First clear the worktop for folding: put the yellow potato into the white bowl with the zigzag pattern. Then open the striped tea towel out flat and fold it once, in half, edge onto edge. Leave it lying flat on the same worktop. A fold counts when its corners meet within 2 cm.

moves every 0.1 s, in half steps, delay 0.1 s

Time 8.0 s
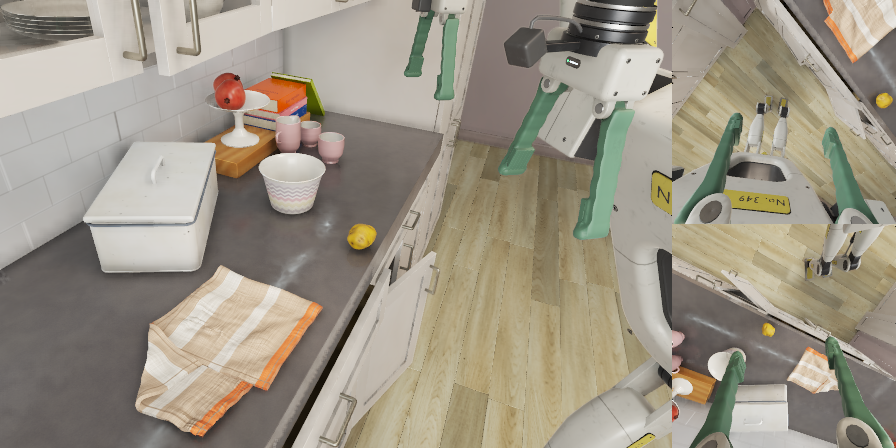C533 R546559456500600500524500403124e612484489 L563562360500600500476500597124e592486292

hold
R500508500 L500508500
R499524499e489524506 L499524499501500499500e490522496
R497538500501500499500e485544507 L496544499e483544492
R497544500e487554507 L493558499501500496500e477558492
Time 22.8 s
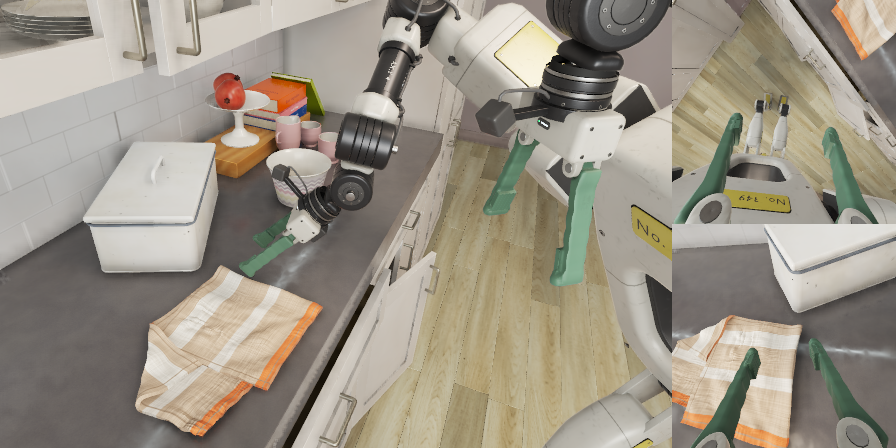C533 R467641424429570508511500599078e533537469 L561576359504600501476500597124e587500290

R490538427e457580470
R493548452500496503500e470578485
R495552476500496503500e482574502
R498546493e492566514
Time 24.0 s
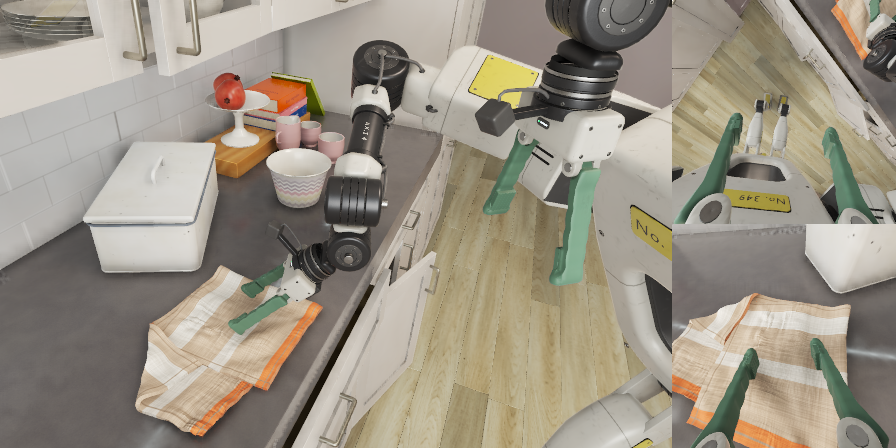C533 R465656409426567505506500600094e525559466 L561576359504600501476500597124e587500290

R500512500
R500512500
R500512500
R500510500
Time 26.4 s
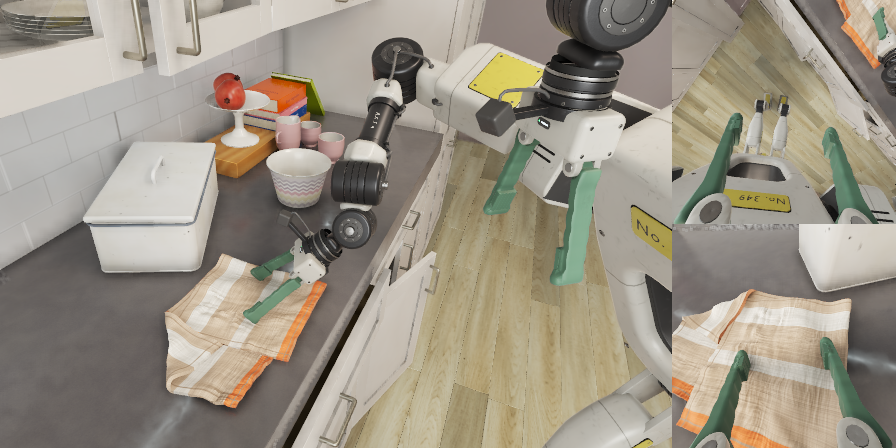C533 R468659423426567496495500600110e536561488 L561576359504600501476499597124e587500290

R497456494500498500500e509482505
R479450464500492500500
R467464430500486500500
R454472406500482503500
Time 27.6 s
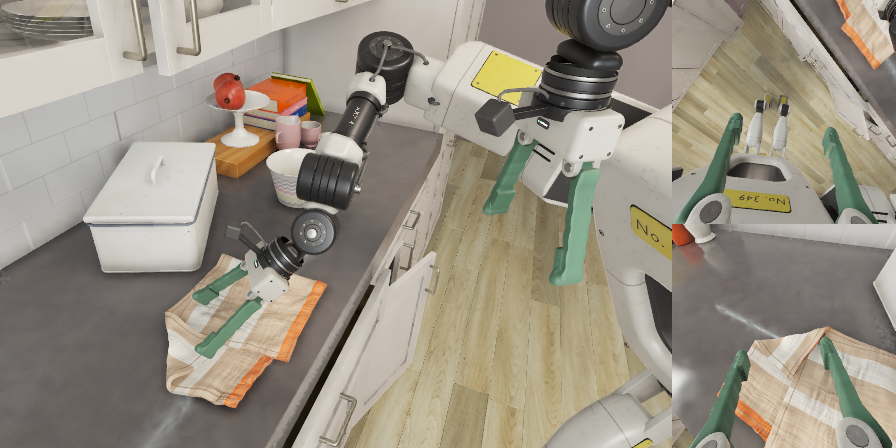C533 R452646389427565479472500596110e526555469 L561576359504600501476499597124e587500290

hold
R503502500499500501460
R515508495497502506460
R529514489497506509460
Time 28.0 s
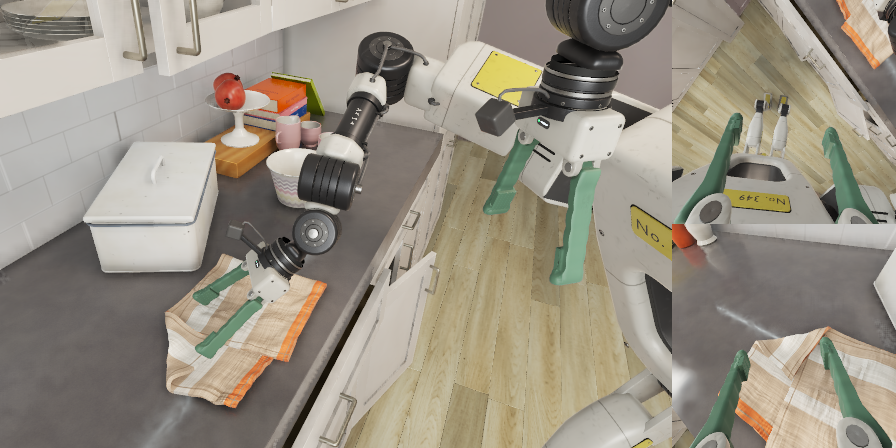C533 R453646388426563478472500596109e526556469 L561576359504600501476499597124e587500290

R538518486497508511500
R538520486497506514460
R532522489497506511460
R525524491497504509460
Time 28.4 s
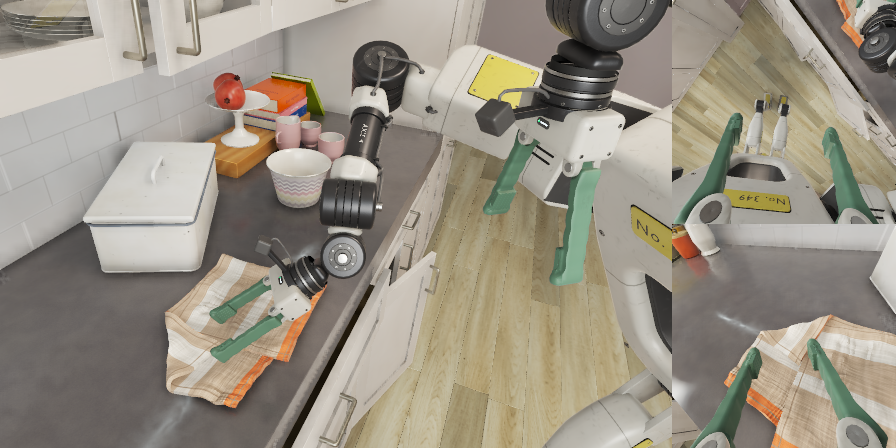C533 R461651386419556481477500597070e524560465 L561576359504600501476500597124e587500290

R513526493499502504460
R504528498499502501460
R500516500500500500460
R501506501500500500466
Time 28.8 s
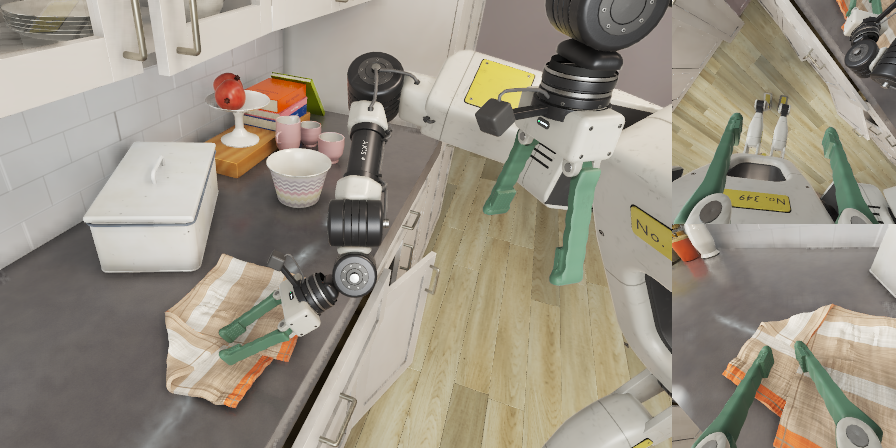C533 R462655385418554481478500598019e523564463 L561576359504600501476500597124e587500290

hold
hold
hold
R499506499
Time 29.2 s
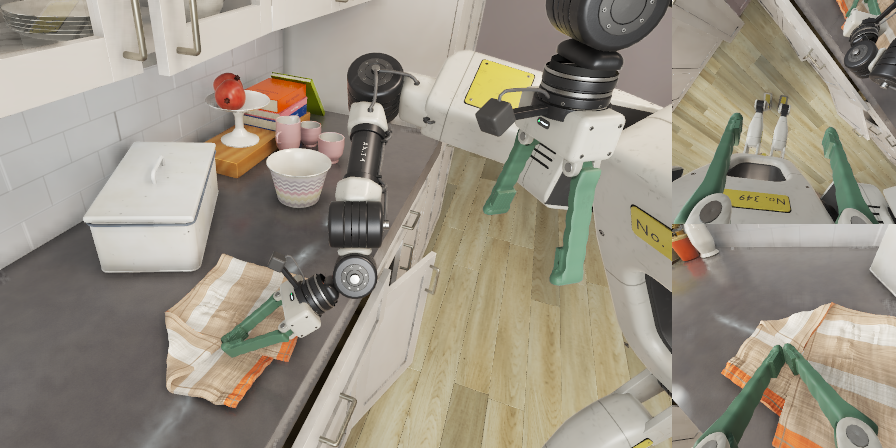C533 R462655385418554481478501598000e523564463 L561576359504600501476500597124e587500290

R499510499
R501512499e499512501
R500510500
R499512501
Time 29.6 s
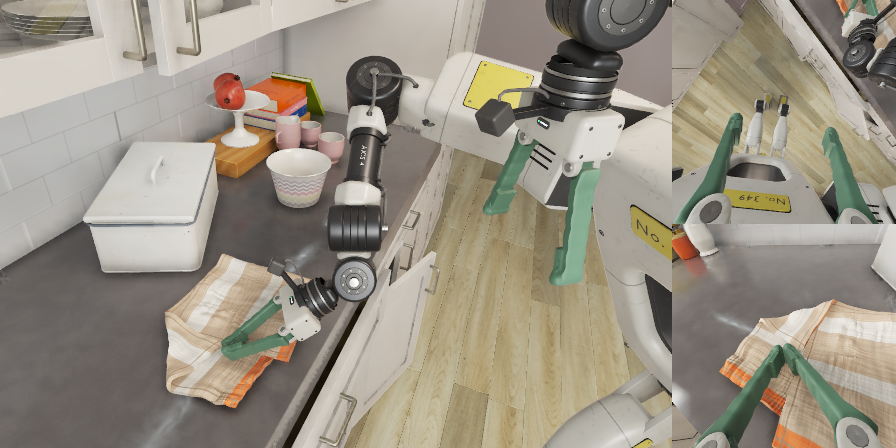C533 R462658385418554481478501598000e523566463 L561576359504600501476499597124e587500290

R499512499
R500512497
R500500500
R501500501
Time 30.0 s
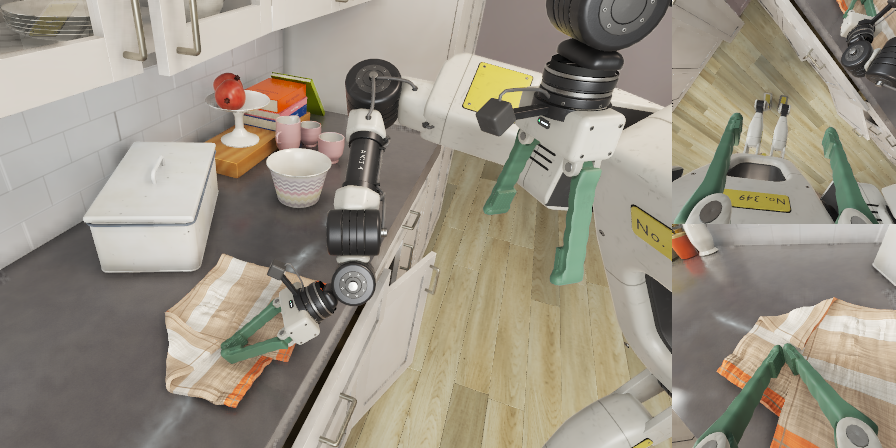C533 R462659385418554481478500598000e522566462 L562576359504600501476499597124e587500290

hold
hold
hold
hold
R485498505503500500500
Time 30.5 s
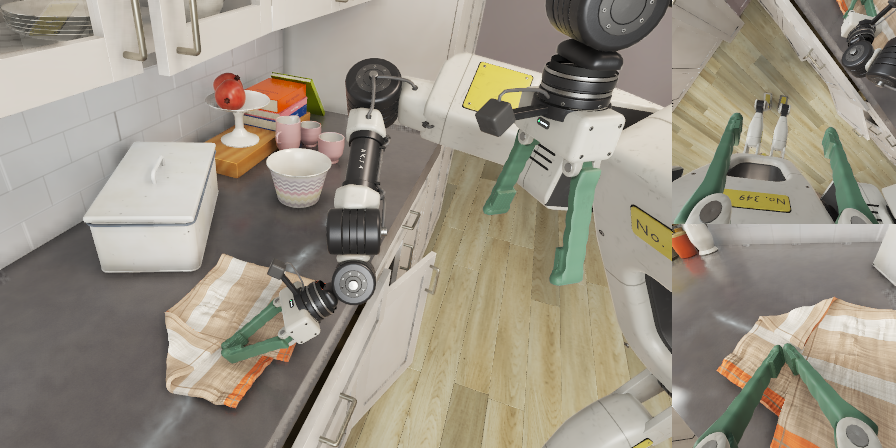C533 R462659385418554481478501598000e523566463 L561576359504600501476499597124e587500290

R469496509
R462498508501500499500
R462500508
R463498504500496500500
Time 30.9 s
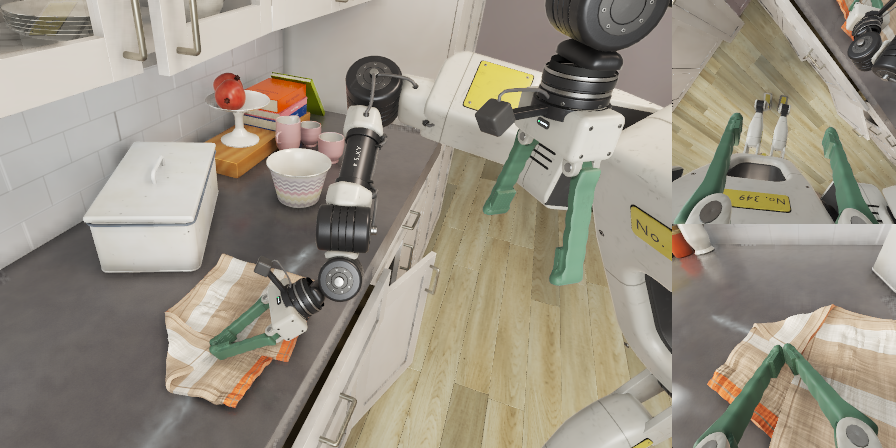C533 R455658387418555482478499598000e523565462 L561576359504600501476500597124e587500290

R465498499500494500500
R465500497500494500500e502510510
R463500495500494500500e503524520
R463502498500494500500e502516513
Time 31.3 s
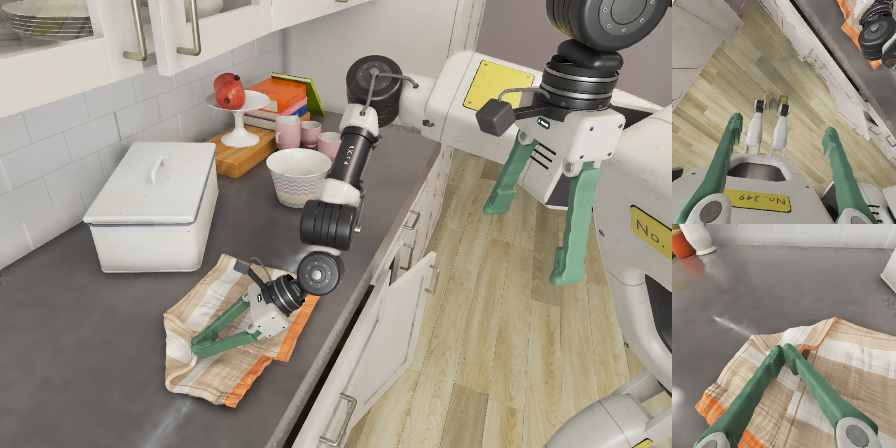C533 R447658386419555479474499597000e523567464 L561576359504600501476499597124e587500290

R466498495499494501500e500506500
R482500496
R493500499500498500500
R500500500
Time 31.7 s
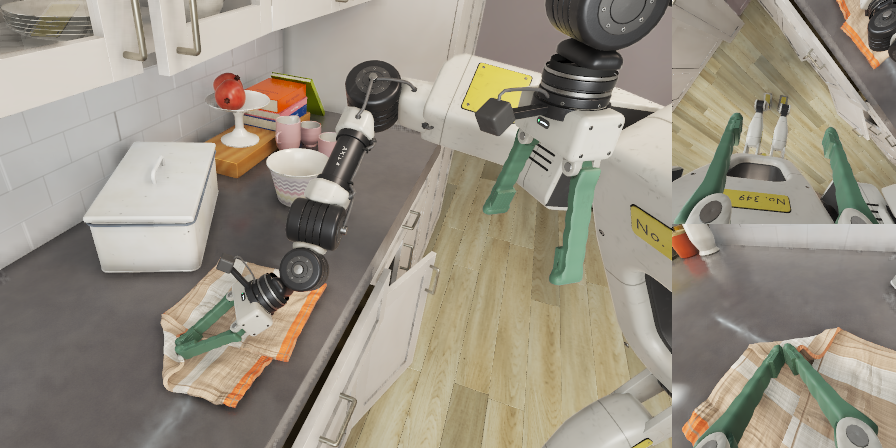C533 R443658385420555477472499596000e523567464 L561576359504600501476499597124e587500290

hold
hold
R484500496500498500500
R469500492500496500500
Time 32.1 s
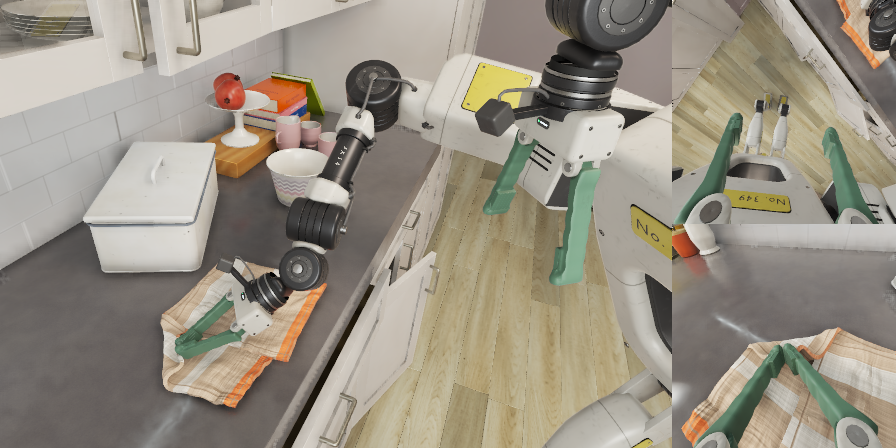C533 R441658385420555476471499596000e523567464 L561576359504600501476500597124e587500290

R462500491499494499500
R463500492499494499500
R463500492499494501500
R463500492499494501500
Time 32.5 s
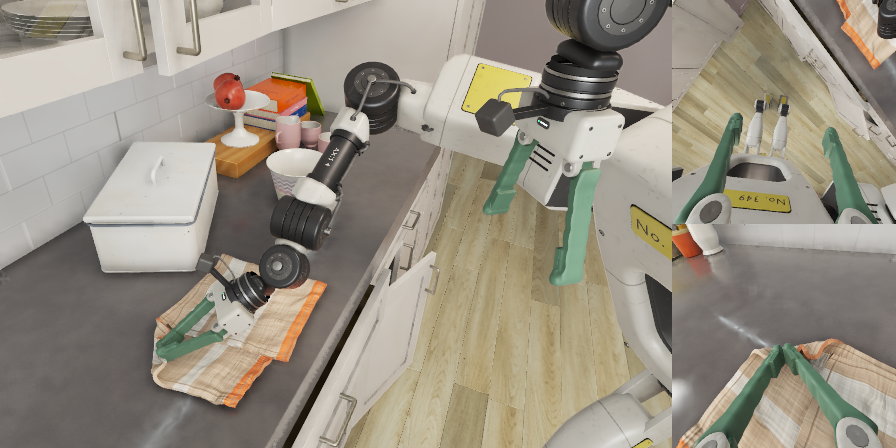C533 R432658383421554472466500594000e522568461 L561576359504600501476500597124e587500290

R462498491500492500500
R462498491500492500500e495510487
R463500492500492500500e497520494
R463502492500492500500e499530499
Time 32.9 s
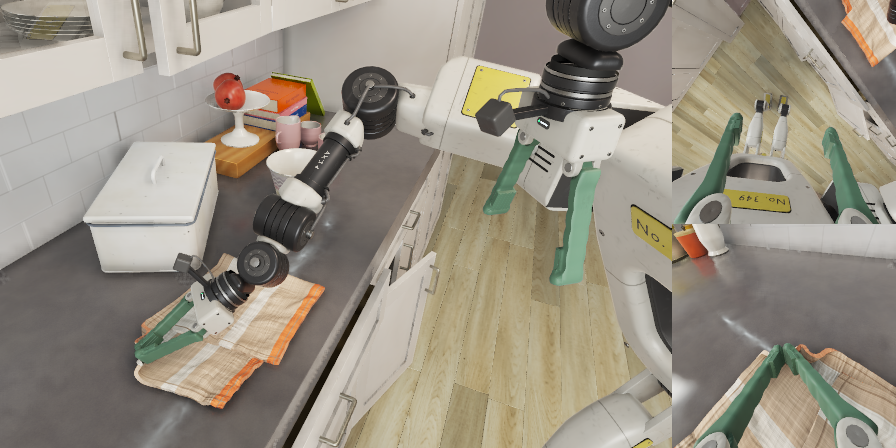C533 R425658381423555468462500592000e521570458 L561576359504600501476499597124e587500290

R463500492499492501500e500532500
R469500492499492501500e498528496
R480500495e498518496
Re500508500
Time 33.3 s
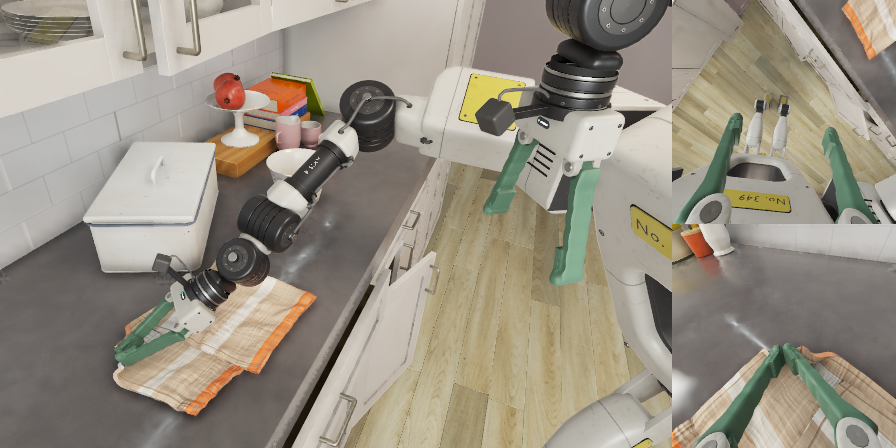C533 R419658380424554464457500590000e521575457 L561576359504600501476500597124e587500290

hold
hold
R492494500500496500500
R483490498500494500500
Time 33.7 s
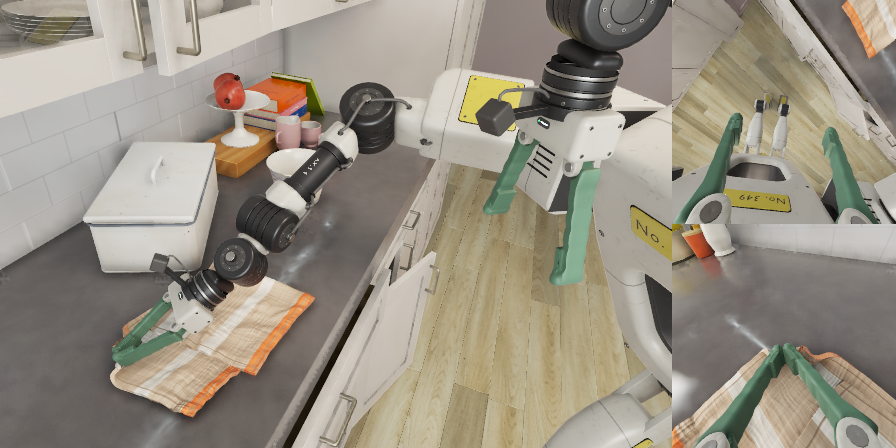C533 R418658380425554463456500590000e521576458 L561576359504600501476500597124e587500290

R476492496499492501500e501518501
R473498496499490504500e503532503
R473502499499490504500e501534499
R473496496497492506500e503536500
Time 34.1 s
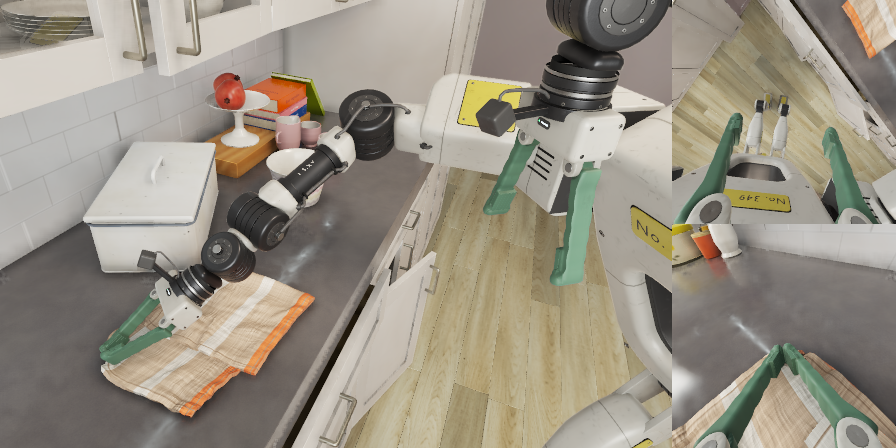C533 R412657379426552457450500587000e521580457 L561576359504600501476500597124e587500290

R476492499497494503500e503530500
R484486502497494503500e502518504
R502474504500500500500e503492514
R522470512503506497500
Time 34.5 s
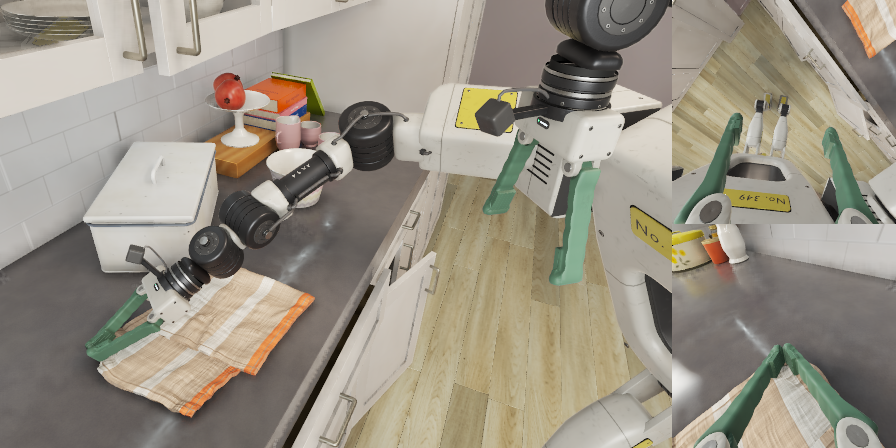C533 R410654379427551455447500585000e521584458 L561576359504600501476500597124e587500290

R536458518503512494500
R546466522505516491500
R543470519505514491500
R534476516504512493500
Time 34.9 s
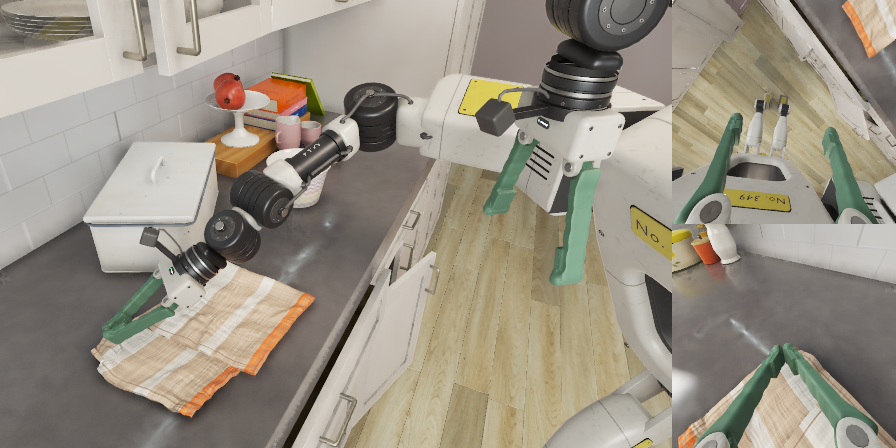C533 R418646383425556463456500590000e523575465 L562576359504600501476499597124e587500290

R517488511
R506498503
hold
hold
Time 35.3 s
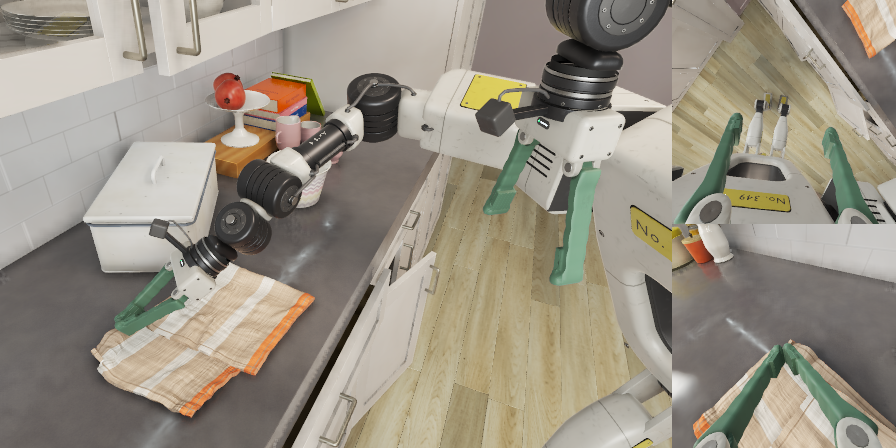C533 R420645384425557466458500591000e524573467 L561576359504600501476499597124e587500290

R520502514500508497540
R546504530500518494540e509478520
R568506545501524493540
R580508552503530491540
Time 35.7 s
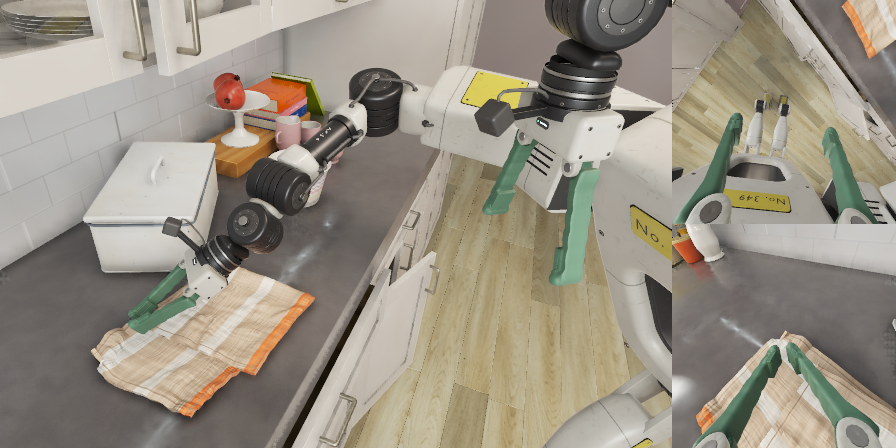C533 R429645390424560474469501595023e526570471 L561576359504600501476499597124e587500290

R588514559501534490540
R588512559501534490540e509496517
R580512555504530490540e503500506
R569510547503526491540
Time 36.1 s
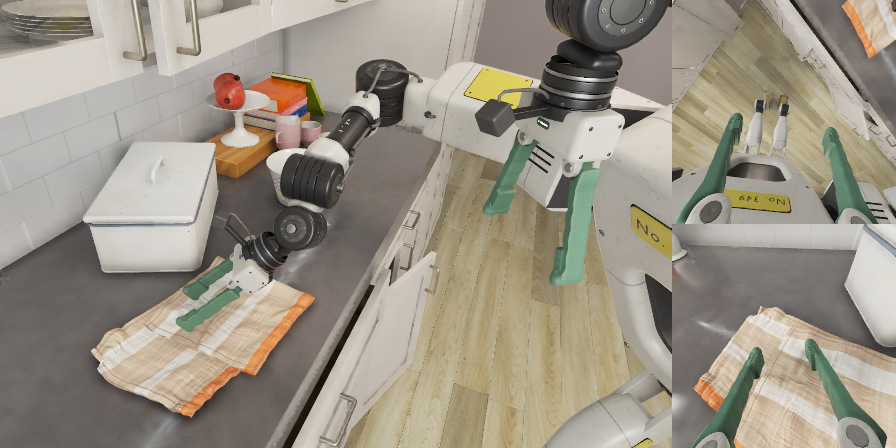C533 R447648402424565493491501600080e528569475 L561576359504600501476500597124e587500290

R552514536503520494530
R535522525503516494500
R519534512e491504483
R507540504e493496482
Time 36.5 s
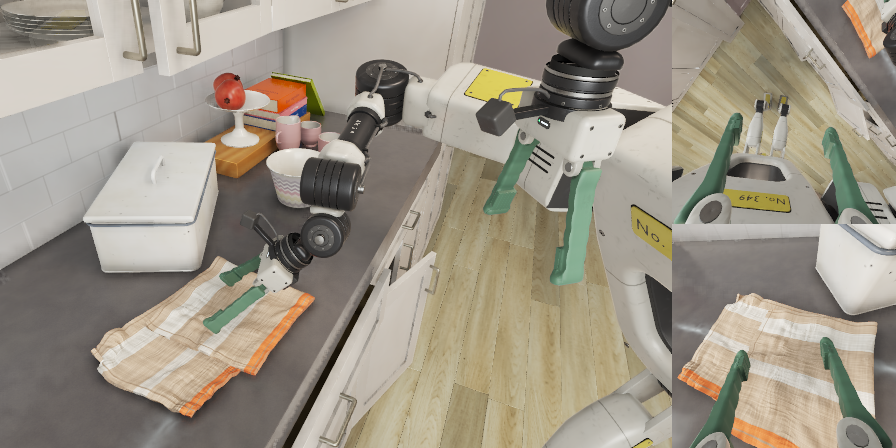C533 R455652408426567501502500600110e527569474 L561576359504600501476499597124e587500290

R501540501
R500532500
R500520500
R500506500
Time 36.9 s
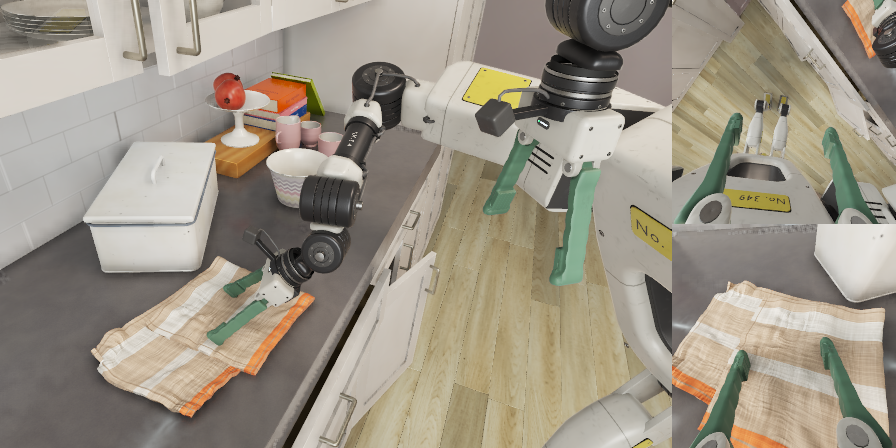C533 R455659408426567502503500600110e526570472 L561576359504600501476500597124e587500290

hold
hold
R516504510500494500500
R534504519500486500500e525488549
R543504527500482500500e535480559
